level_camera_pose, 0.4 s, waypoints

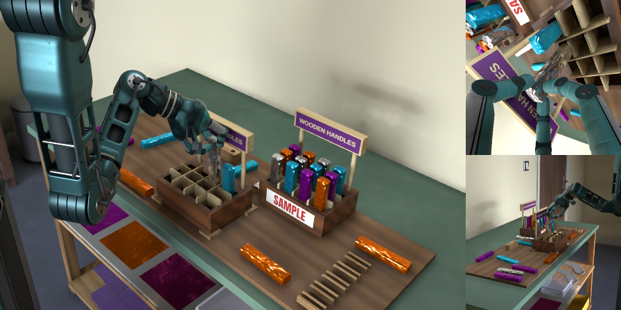R -41 628 1011, 41 82 39, -90 29 34, 20, tips 0 -23 151, 7 4 150, -20 11 151. Base. Camera 834, 1 55 84, 100 -2 0
R490657503541582539410529534020t500500500i500500500m500500500 B500500500

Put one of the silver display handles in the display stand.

R490659503541582539410529534004t499513494i500499500m512486492
